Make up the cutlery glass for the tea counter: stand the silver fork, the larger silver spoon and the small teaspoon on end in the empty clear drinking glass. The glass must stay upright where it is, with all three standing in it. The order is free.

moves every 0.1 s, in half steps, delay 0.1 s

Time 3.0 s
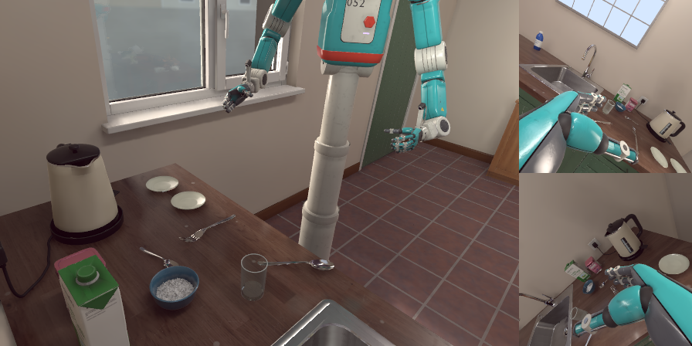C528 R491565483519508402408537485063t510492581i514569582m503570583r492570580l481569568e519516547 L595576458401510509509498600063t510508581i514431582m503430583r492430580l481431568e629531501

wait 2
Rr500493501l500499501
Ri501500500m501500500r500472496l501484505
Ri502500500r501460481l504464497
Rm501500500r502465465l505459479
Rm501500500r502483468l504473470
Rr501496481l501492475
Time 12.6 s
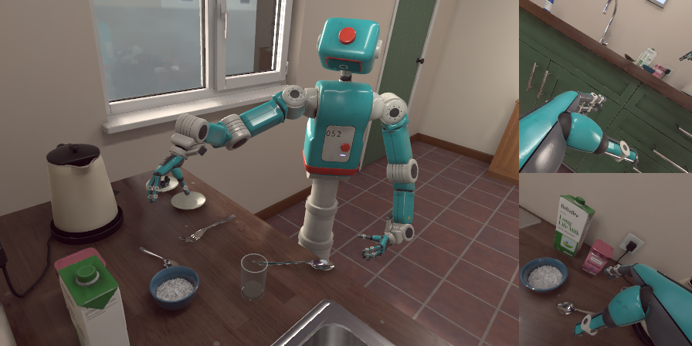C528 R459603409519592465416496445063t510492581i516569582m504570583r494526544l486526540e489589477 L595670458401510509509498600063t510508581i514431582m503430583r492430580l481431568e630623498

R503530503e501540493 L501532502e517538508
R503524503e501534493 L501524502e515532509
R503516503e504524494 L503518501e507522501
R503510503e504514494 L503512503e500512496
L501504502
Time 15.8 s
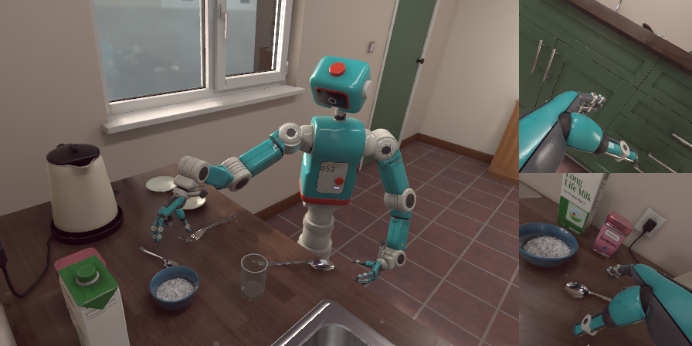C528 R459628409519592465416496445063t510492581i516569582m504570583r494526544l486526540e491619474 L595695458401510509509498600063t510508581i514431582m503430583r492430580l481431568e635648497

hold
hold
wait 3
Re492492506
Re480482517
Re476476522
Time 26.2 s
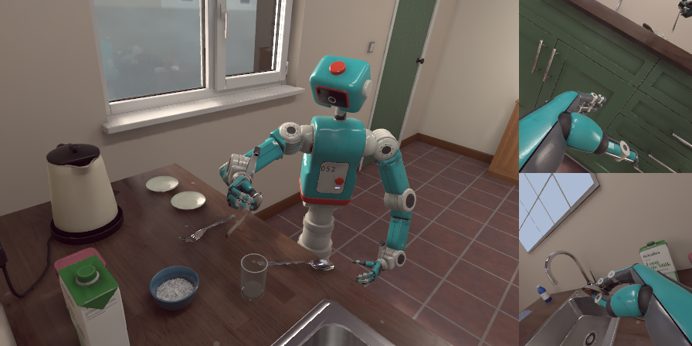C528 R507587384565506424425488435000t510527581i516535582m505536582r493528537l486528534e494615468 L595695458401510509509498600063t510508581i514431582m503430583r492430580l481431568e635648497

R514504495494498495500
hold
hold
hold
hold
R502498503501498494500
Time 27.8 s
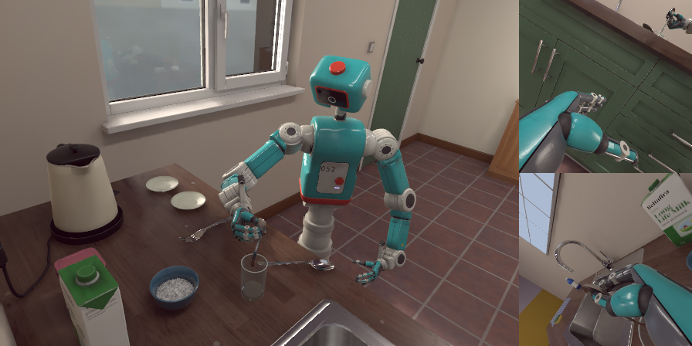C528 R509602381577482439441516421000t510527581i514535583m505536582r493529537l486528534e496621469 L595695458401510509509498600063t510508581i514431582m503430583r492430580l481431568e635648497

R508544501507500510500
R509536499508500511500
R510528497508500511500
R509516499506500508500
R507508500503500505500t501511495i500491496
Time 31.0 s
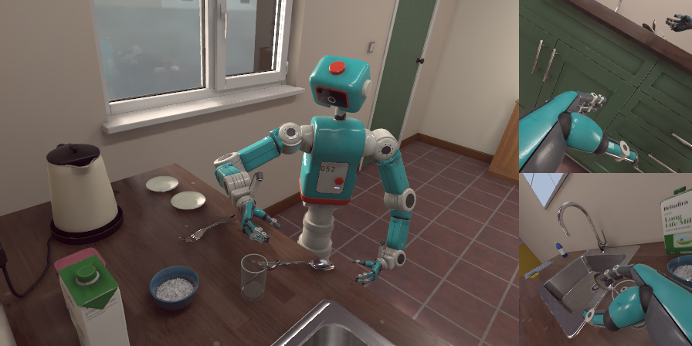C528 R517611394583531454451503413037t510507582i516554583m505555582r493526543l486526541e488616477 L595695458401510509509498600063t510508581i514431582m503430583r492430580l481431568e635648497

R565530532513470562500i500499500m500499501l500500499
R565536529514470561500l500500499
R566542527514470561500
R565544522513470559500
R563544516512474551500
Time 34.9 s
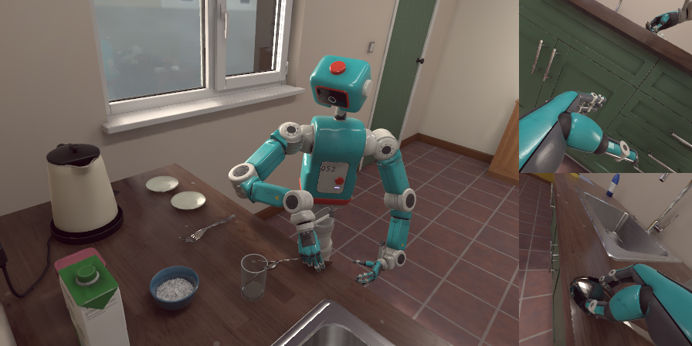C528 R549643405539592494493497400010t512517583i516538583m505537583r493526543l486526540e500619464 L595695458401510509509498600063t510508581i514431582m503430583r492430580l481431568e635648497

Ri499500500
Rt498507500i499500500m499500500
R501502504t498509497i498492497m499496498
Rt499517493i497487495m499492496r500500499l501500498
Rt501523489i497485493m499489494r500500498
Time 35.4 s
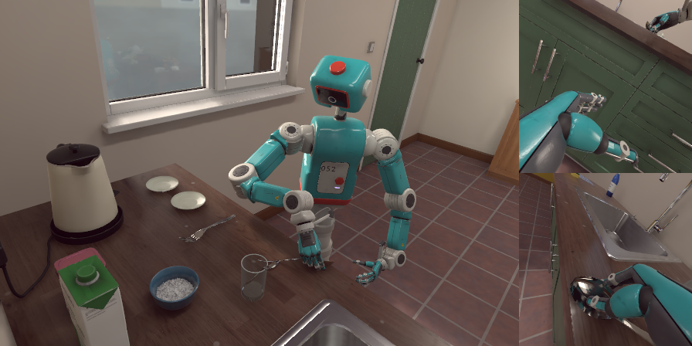C528 R549643405539592494493497400006t512520583i516538584m504534583r493526543l486526540e500619464 L595695458401510509509498600063t510508581i514431582m503430583r492430580l481431568e635648497

Ri497488494m499491495
Rm498494496r500500498l501500498
Rt500523490i499492495m500496497r500500498
hold
Rt497521491m499498499r500500498l500500498
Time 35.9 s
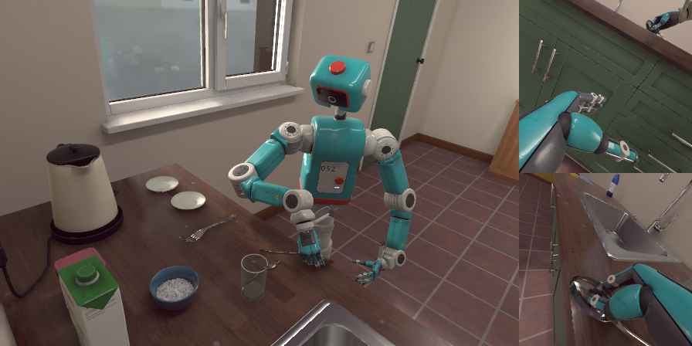C528 R549643406539592494493497400000t514522582i516532583m504529581r493526541l487526537e499619464 L595695458401510509509498600063t510508581i514431582m503430583r492430580l481431568e635648497

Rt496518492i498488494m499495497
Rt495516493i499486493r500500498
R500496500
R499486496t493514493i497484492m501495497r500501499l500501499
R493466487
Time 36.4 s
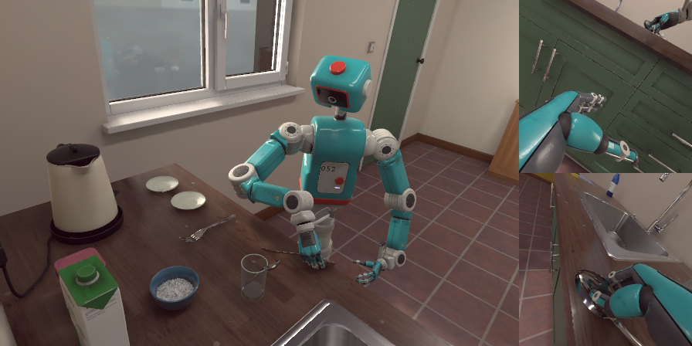C528 R549643405539592494493497400000t515526581i515536583m502530581r494526538l486526535e500619464 L595695458401510509509498600063t510508581i514431582m503430583r492430580l481431568e635648497

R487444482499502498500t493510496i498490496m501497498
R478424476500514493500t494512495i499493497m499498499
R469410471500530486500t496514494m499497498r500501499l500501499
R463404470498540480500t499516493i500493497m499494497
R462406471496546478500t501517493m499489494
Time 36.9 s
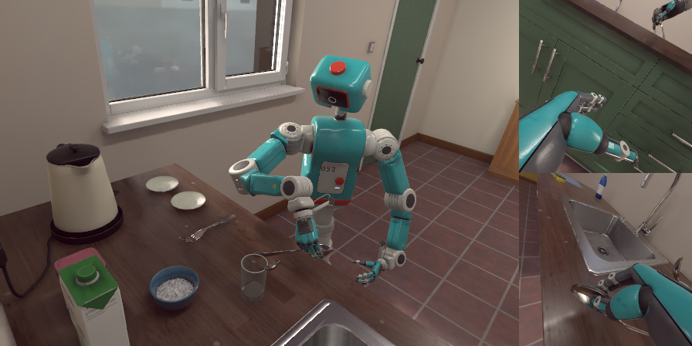C528 R543625398544589488478498402000t507524581i515532582m504534583r494527537l486527534e500611460 L595695458401510509509498600063t510508581i514431582m503430583r492430580l481431568e635648497

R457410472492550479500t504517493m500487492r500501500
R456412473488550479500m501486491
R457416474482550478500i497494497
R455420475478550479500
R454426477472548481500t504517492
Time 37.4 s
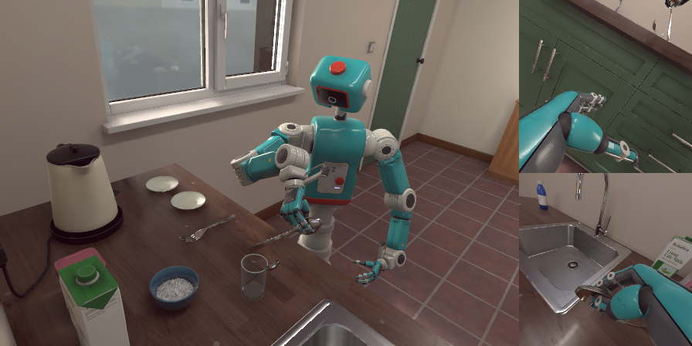C528 R533604390549578461441497419000t508525581i516532582m504534583r494528537l486528533e502605458 L595695458401510509509498600063t510508581i514431582m503430583r492430580l481431568e635648497

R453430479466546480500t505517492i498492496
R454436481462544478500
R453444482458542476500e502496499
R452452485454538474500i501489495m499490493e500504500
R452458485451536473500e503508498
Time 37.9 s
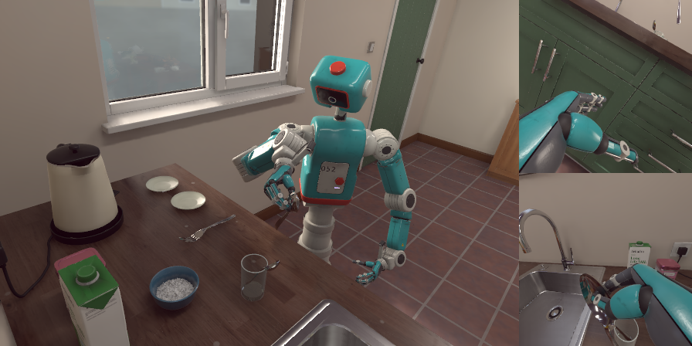C528 R521586383538550422413492452000t511525581i511533582m504531582r494528537l486528533e503601457 L595695458401510509509498600063t510508581i514431582m503430583r492430580l481431568e635648497

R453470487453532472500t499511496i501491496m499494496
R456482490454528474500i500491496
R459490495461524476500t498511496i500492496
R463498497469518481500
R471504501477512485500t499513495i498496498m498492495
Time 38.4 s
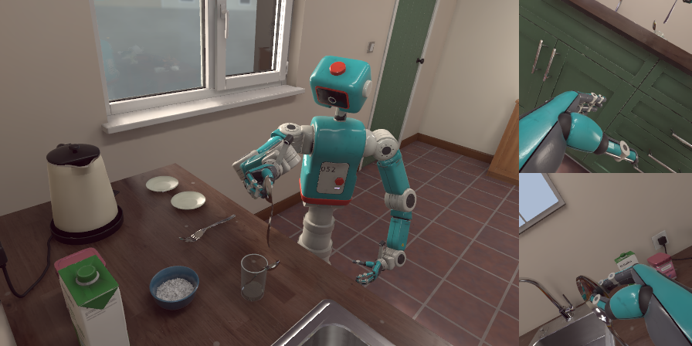C528 R508578379520506402402501480000t511524582i516533582m505532582r494528537l486528533e503605457 L595695458401510509509498600063t510508581i514431582m503430583r492430580l481431568e635648497

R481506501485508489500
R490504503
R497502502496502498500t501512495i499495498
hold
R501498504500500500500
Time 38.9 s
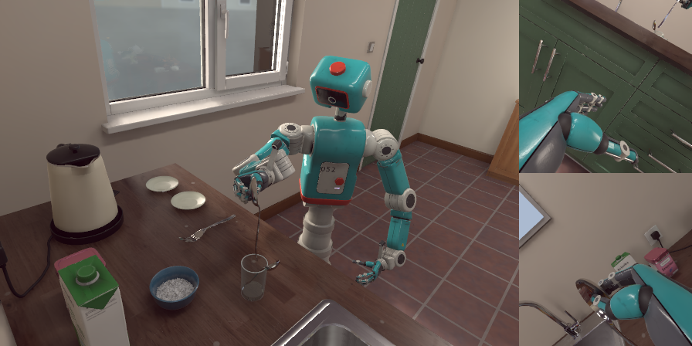C528 R503578378513492401401507487000t510524581i515533582m503532582r494528537l486528533e504608458 L595695458401510509509498600063t510508581i514431582m503430583r492430580l481431568e635648497

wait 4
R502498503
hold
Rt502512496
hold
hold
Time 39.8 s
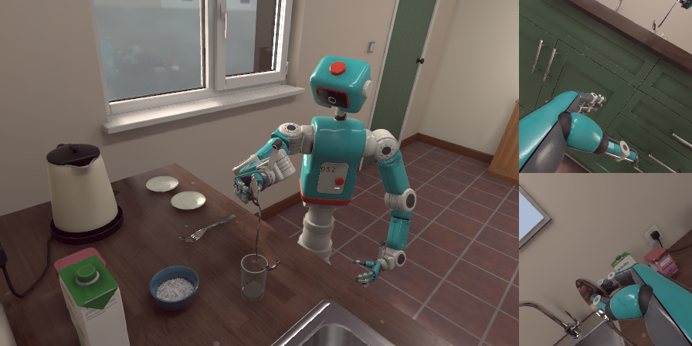C528 R503578378513492401401507487000t511524581i516533582m503532582r494528537l486528533e504608458 L595695458401510509509498600063t510508581i514431582m503430583r492430580l481431568e635648497

R500502507504506502500
R498508511511512505500
R497522512515516507500
R495538511517520507500
R499552506515516504500
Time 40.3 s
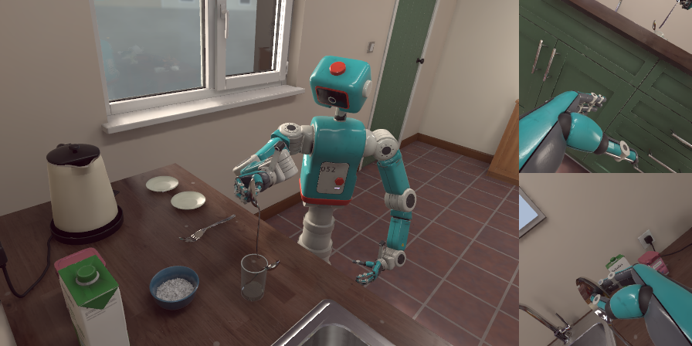C528 R502581379506499400400505494000t511524582i516534582m503532582r494528537l486528533e504609457 L595695458401510509509498600063t510508581i514431582m503430583r492430580l481431568e635648497

R502556503511510502500
R501556502509504499500e501518504
R498556501509502496500e499514506
R496552498511502492500
R495548494514502492500
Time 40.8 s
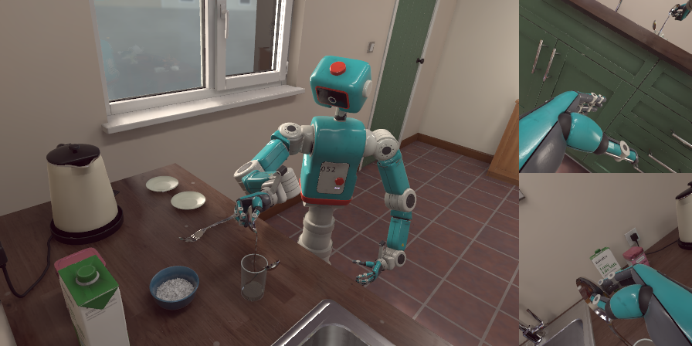C528 R502596379497510401400504503000t511524582i516534582m503532582r494528537l486528533e504614458 L595695458401510509509498600063t510508581i514431582m503430583r492430580l481431568e635648497

R493538490514502492500
R492530489513502493500
R494518492508502494500
R496510498505500497500
R498502501
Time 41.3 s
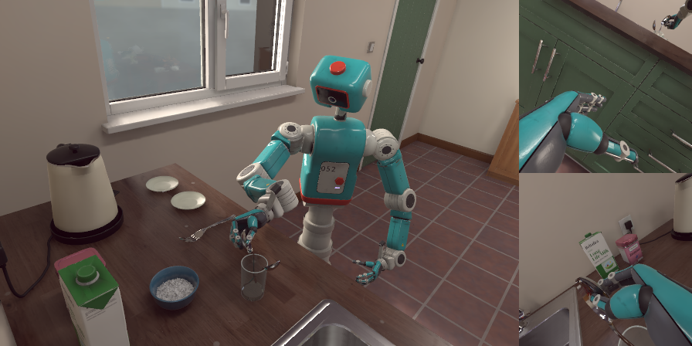C528 R500606376496521402401510506000t511524582i516534582m503532582r494528537l486528533e507615457 L595695458401510509509498600063t510508581i514431582m503430583r492430580l481431568e634648497

Rt501509497m500493496
Rt500503499i500498499m500498498
Rt500499500i500501500m500501500
Rt500497500i500504500m500503500
Rt500495500i500505500m500505500
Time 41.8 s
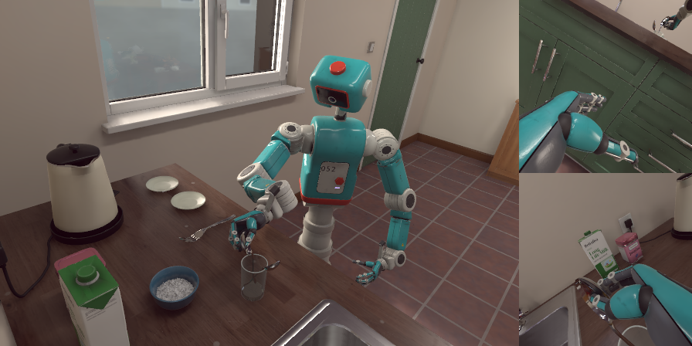C528 R500606376497522403401511506001t511523582i516534583m503533582r494528537l486528533e507615457 L595695458401510509509498600063t510508581i514431582m503430583r492430580l481431568e634648497

Rt500483500i501518500m500522500r500500501l500499502
Rt499485500i500518500r500499504
Rt499490500m501516500r500499503l500499504
Rm501505500r500498503l500499502
Rm501501500r500499503l500500503
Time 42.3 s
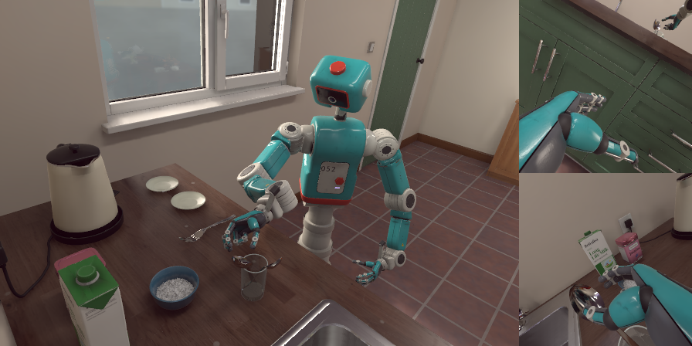C528 R500606376497522403401511506036t510508582i516553583m503554583r494527540l486527536e507615457 L595695458401510509509498600063t510508581i514431582m503430583r492430580l481431568e634648497

Rl500500502
Rr500500502
Rl501500501
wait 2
R485502513
R464504526502502499500
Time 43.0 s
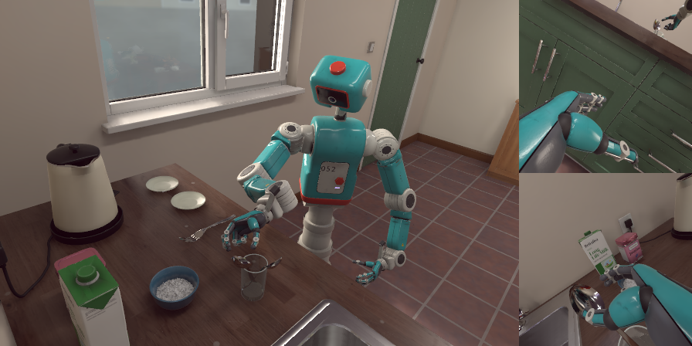C528 R500606376497522403401511505037t510507582i516555582m504555583r494526543l486526539e507615457 L595695458401510509509498600063t510508581i514431582m503430583r492430580l481431568e634648497

R435514544505504497500
R414524559510506493500
R403536567518512487500e441500555
R403546567524516483500e450492551
R409554568528520480500e461492545
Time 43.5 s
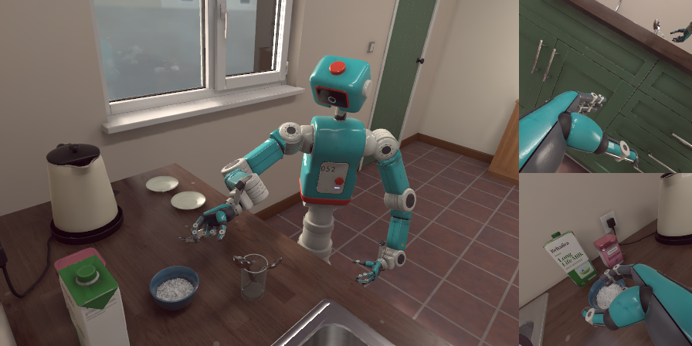C528 R477615391492535407403518515037t510507582i516555582m504555583r494526543l486526539e492616471 L595695458401510509509498600063t510508581i514431582m503430583r492430580l481431568e635648497

R419556573532524477500t500501500i500499500m500499500
R433554582537528476500t500508499i500496500m500496499
R449548591540530474500t500501500i500499500m500499500
R471538597541532475500t500509499i500495500m500496499
R492526599541530475500t500498500i500500501m500500501
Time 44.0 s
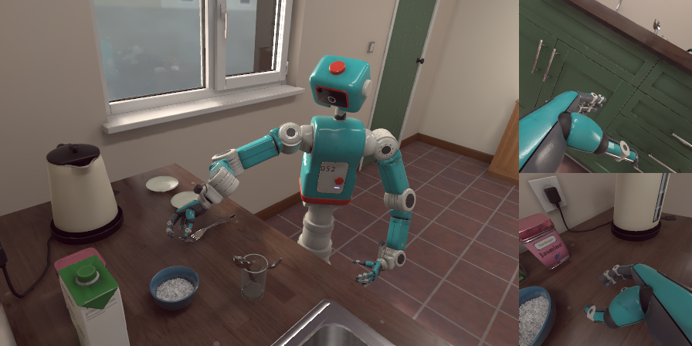C528 R461628411483563424414529543031t510511582i516552582m504553582r494526543l486526539e486614480 L595695458401510509509498600063t510508581i514431582m503430583r492430580l481431568e634648497

R509512587536526479500
R517502569530522483500i500502500
R521498546520514490500
R519496526509508496500
R512498513
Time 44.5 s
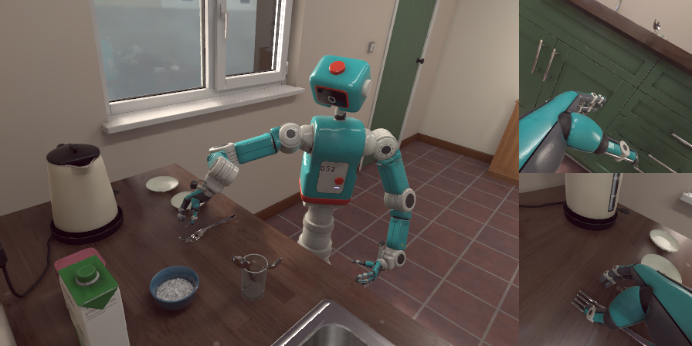C528 R464631429481583447429526565033t510510582i516552583m504552583r494526543l486526539e483611486 L595695458401510509509498600063t510508581i514431582m503430583r492430580l481431568e634648497

hold
hold
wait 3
R503498500
hold
R504498502
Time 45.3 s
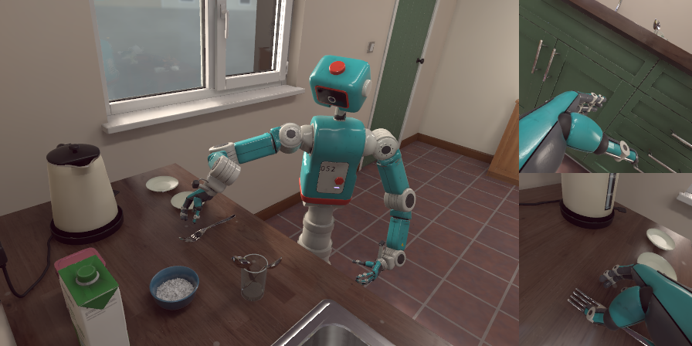C528 R465631430481583447430526566033t510510582i516553583m504552583r494526543l486526539e482611486 L595695458401510509509498600063t510508581i514431582m503430583r492430580l481431568e634648497

hold
hold
hold
R499510491
R494522482500498500500
R494526477
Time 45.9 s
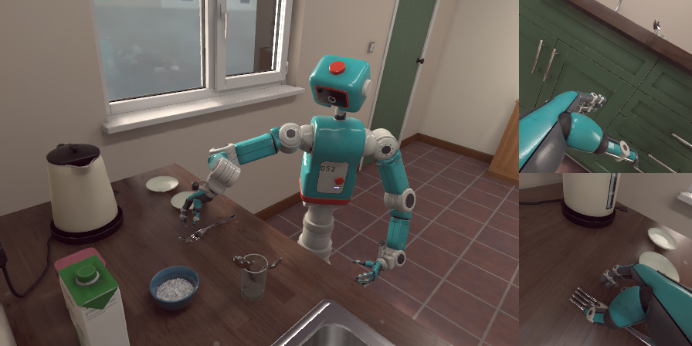C528 R464633428481583447429526566033t510510582i516553583m504552583r494526543l486526539e483612485 L595695458401510509509498600063t510508581i514431582m503430583r492430580l481431568e634648497

R495526479500498500500
R497526485
R499524491
R499520496
R500514500
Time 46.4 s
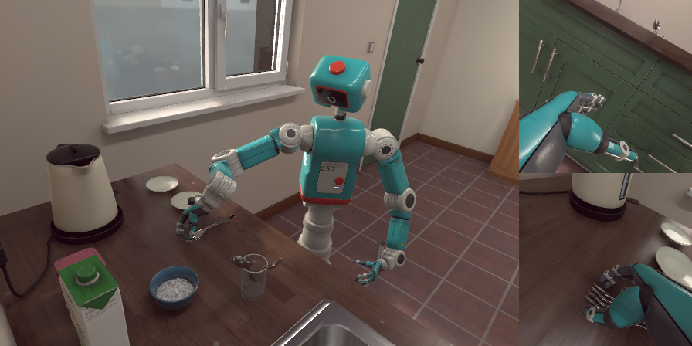C528 R463640423482583447429526565033t510510582i516553583m504552583r494526543l486526539e485615481 L595695458401510509509498600063t510508581i514431582m503430583r492430580l481431568e634648497

R502510503
R502506503
R502502503
hold
Rt500505500i500495500m500494499
Rm500494500
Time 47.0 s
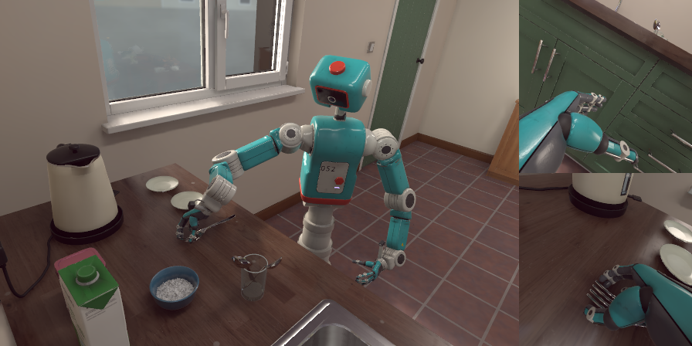C528 R463642423482583447429526565033t510510582i516553583m505552583r494526543l486526539e486616481 L595695458401510509509498600063t510508581i514431582m503430583r492430580l481431568e634648497

Ri500495500
Rt500504500i500495500m500495500
Ri500495500m500494500
Rt500499500i500495500m500499499
Rt500498500i500495500
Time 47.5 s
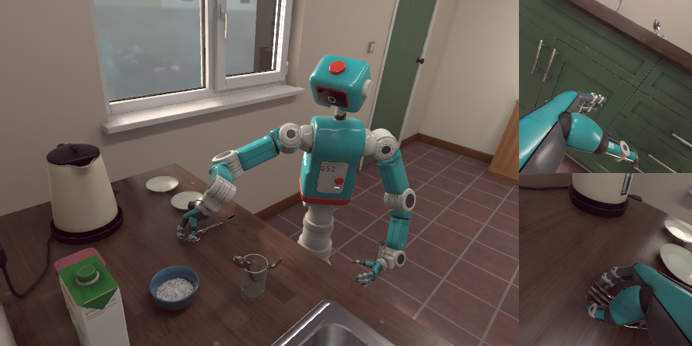C528 R463642423482583447429526565020t510515582i516544583m505544583r494526543l486526539e486616481 L595695458401510509509498600063t510508581i514431582m503430583r492430580l481431568e634648497

Ri500495500
Ri500494500
Ri500494500
Ri500494499
Rt500502500i499495499
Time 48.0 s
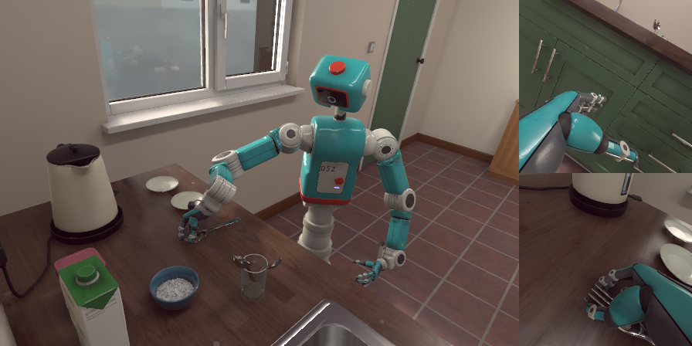C528 R463642423482583447429526565020t510512582i516538583m505546582r494526543l486526539e486616481 L595695458401510509509498600063t510508581i514431582m503430583r492430580l481431568e634648497

Rt501510498i499496498m499497499
Rt502518496i498494497m499493498r500500498l500500498
Rt502522493i498492496m499491497
Rt502517494i498493497m500491497
Rt501512496i497491496r500500498l500500498
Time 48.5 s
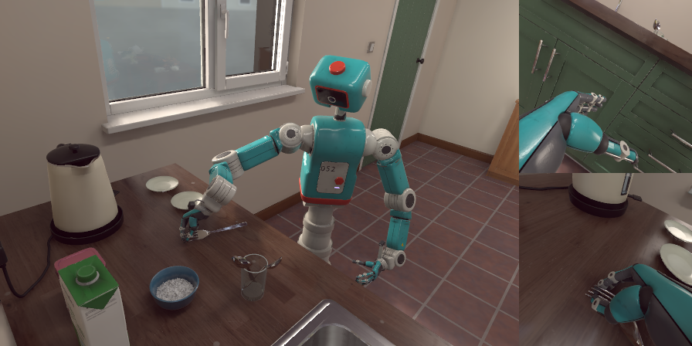C528 R463642423482583447429526565002t511524580i515532581m504540580r494526542l486526538e486616481 L595695458401510509509498600063t510508581i514431582m503430583r492430580l481431568e634648497

Ri497488495m500496499
Rt501511495i496487494m500496499r500500498
Rt502513494m500496499l500500498
R502496503t503514494i496488494m500496499r500500498
R502494503t503515494
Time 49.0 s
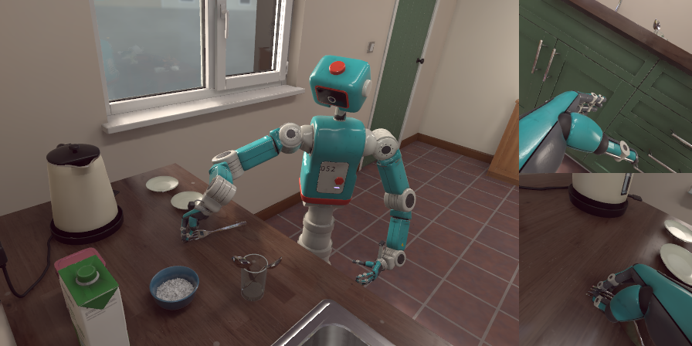C528 R463642423482583447429526565000t510525580i515531582m504535580r494526539l486526535e486616481 L595695458401510509509498600063t510508581i514431582m503430583r492430580l481431568e634648497

R501494502m499496498l500501499
Rt503516493i495488493m499495498r499501499
R502498503
hold
Rt504517492r500501500
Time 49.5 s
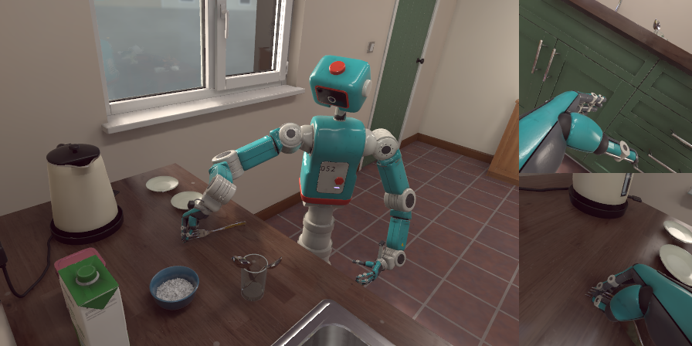C528 R463641423482583447429526565000t510524581i516530582m503534580r493527537l486527534e486616481 L595695458401510509509498600063t510508581i514431582m503430583r492430580l481431568e634648497

hold
hold
hold
R500488500
R498474494498498504500
R502456486493490510500e499484491
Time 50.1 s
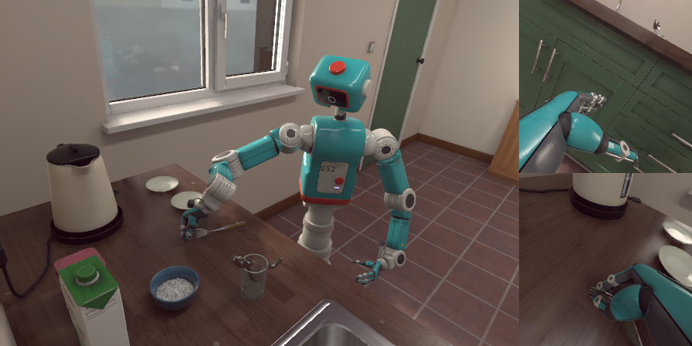C528 R463640423482583447429526565000t510524581i516530582m503534580r493528537l486527534e486616481 L595695458401510509509498600063t510508581i514431582m503430583r492430580l481431568e634648497

R509440481488482518500
R519422482481476526500
R529412479477470529500
R537408476475468530500
R540410476473468531500
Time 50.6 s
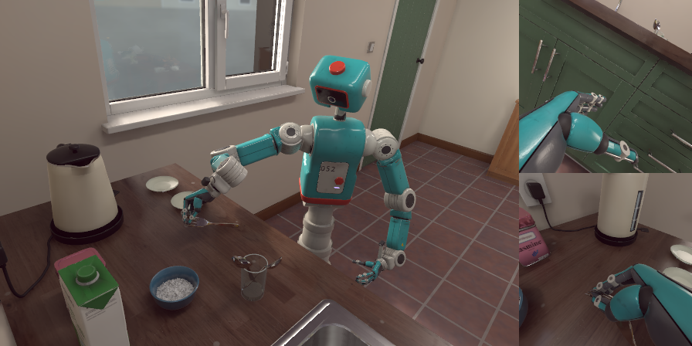C528 R466621417478570432413518546000t510524581i515529582m503534581r493528537l486527534e484612481 L595695458401510509509498600063t510508581i514431582m503430583r492430580l481431568e634648497

R544410476472468530500t505518492i494488493m501494496r500501499
R547412476471470528500
R550414474468472528500
R552416473468474528500e508488480
R554418469467476526500e511490475
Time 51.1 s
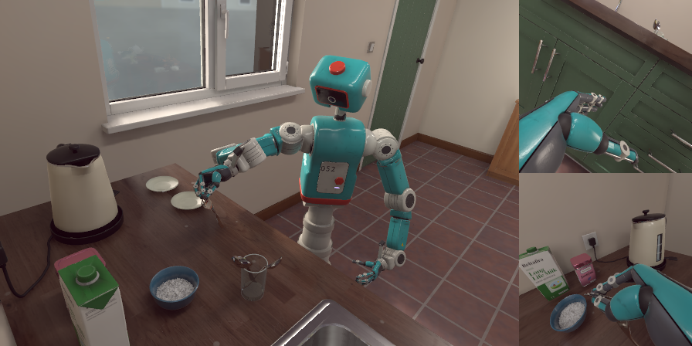C528 R478598409484544411402500518000t509524581i515528581m505534580r493529537l486527534e485609479 L595695458401510509509498600063t510508581i514431582m503430583r492430580l481431568e634648497

R554420466465476527500t507519491i495490494e518496467
R555422460464478528500
R555428456463482527500
R550438449464486526500
R543450447468488523500
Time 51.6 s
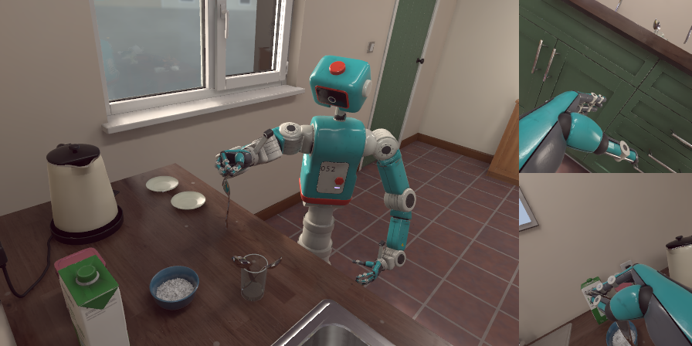C528 R492577397495511401402478502000t510523581i515529581m505534580r493529537l486527534e490608470 L595695458401510509509498600063t510508581i514431582m503430583r492430580l481431568e635648497

R533468449474490521500
R523482456480492517500
R514492468487496509500
R507498483492498506500
R503500493
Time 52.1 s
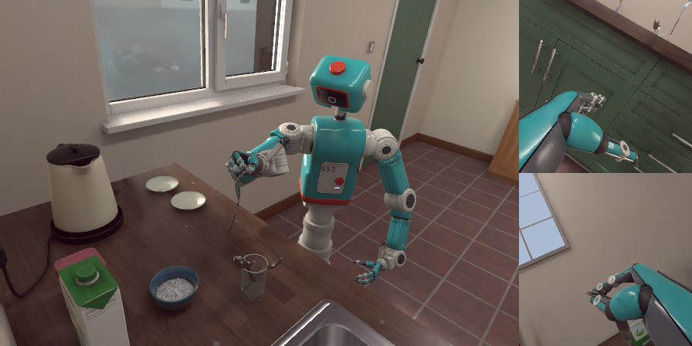C528 R499570385502492400407464501000t510523581i515529581m505533580r493529537l486527534e498608461 L595695458401510509509498600063t510508581i514431582m503430583r492430580l481431568e635648497

hold
Rt507520491
hold
hold
hold
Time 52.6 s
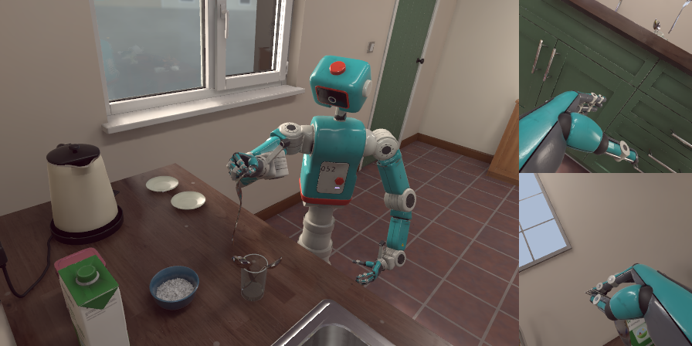C528 R499570384502491400407463501000t511524581i516530582m505533580r493529537l486527534e499608461 L595695458401510509509498600063t510508581i514431582m503430583r492430580l481431568e635648497

hold
R499498506
hold
hold
R500498503
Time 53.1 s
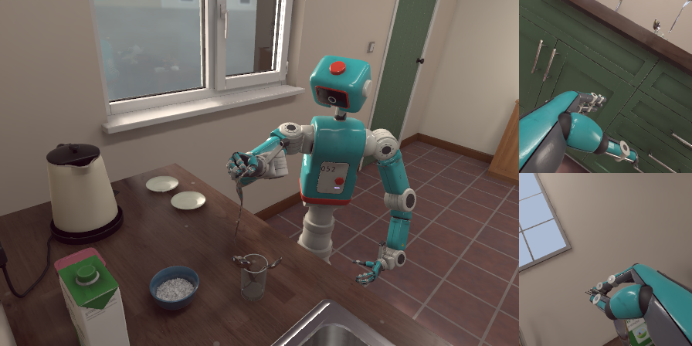C528 R499570384502491400407464501000t512524582i516530582m505533580r493529537l486527534e499608461 L595695458401510509509498600063t510508581i514431582m503430583r492430580l481431568e635648497

hold
hold
R502502503499506496500
R507506503497514490500
R511522505494522485500
R511538505494528482500e532510479
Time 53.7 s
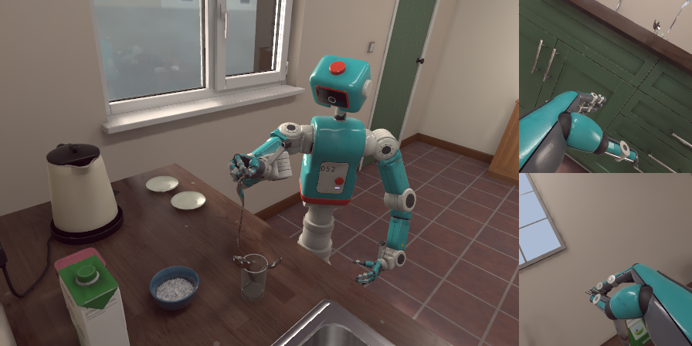C528 R499572384495490401405468508000t512524582i516530582m505533580r493529537l486527534e501609460 L595695458401510509509498600063t510508581i514431582m503430583r492430580l481431568e635648497

R505548506497524485500
R499554508499516488500
R495558506500508490500
R495556503501504492500
R494554502504500492500
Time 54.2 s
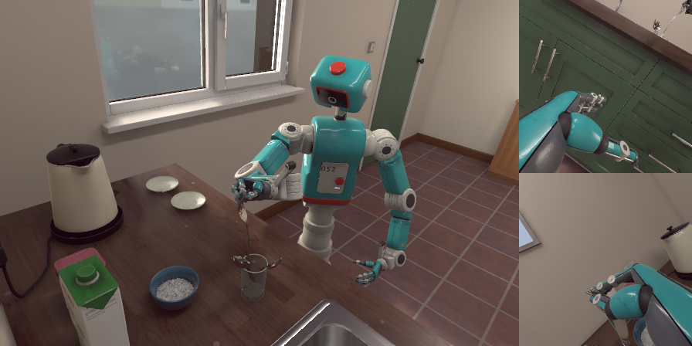C528 R499586385478489403405480523000t512524582i516530582m505533580r493529537l486527534e505614458 L595695458401510509509498600063t510508581i514431582m503430583r492430580l481431568e635648497

R490552500505500489500
R486542498505502489500
R486532498505502489500
R490520500
R493510500502500496500
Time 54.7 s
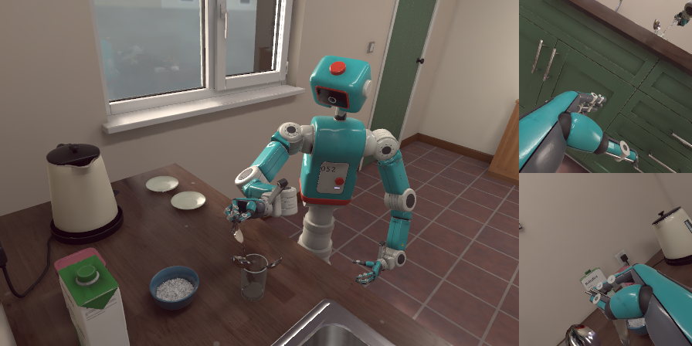C528 R496597384477495403404487524000t512524582i516530582m505533580r493529537l486527534e505619460 L595695458401510509509498600063t510508581i514431582m503430583r492430580l481431568e635648497

R497502502500500497500
Rt505515493i496491495m498496498
Rt502505498i499497498m499499499
Rt500499500i500501500m501501500
Rt500497500i500503501m502503500
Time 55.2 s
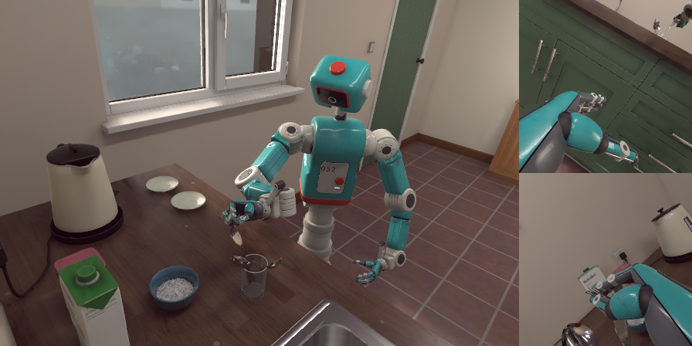C528 R496598384477496403403489524000t511523582i516530582m504534580r493529537l486527534e505619460 L595695458401510509509498600063t510508581i514431582m503430583r492430580l481431568e635648497

Rt500495500i499505501m501505500
Rt500483500i499523500m501517502r500499503l500500502
Rt499485500i500521500m501517502r500499502l500499502
R500500503t499490500i500518499m499514502r500498504l500499504
Ri500507500m498507501r500500503l500499502
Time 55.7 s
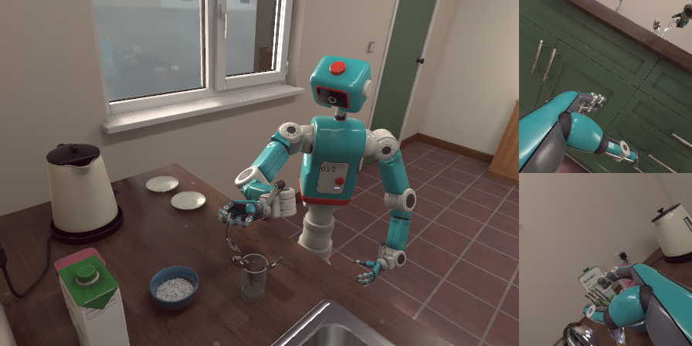C528 R496598384477496403403489524032t511508582i516550583m507550582r494528539l486527535e505619460 L595695458401510509509498600063t510508581i514431582m503430583r492430580l481431568e635648497

hold
Rr500500502l500500501
Rr500499502l501500502
Rr500499502
Rl500500501
Rl500500501
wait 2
R504492516t500497500i500503500m500503500
